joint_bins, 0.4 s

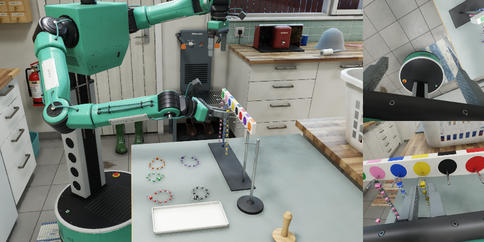R joints 48 33 -43 79 90 -34 141, 796 -146 203, 63 72 -28, 75 -66 0, 16. L joints 105 23 -91 79 -78 98 -124, 653 99 359, 0 0 -100, 0 -100 0, 110. Torso joints 717. Camera 1166 -1086 640, -45 78 -42, 87 50 1

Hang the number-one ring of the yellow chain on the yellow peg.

114 153 135 158 130 127 139 113 128 128 128 128 128 128 128 255 128
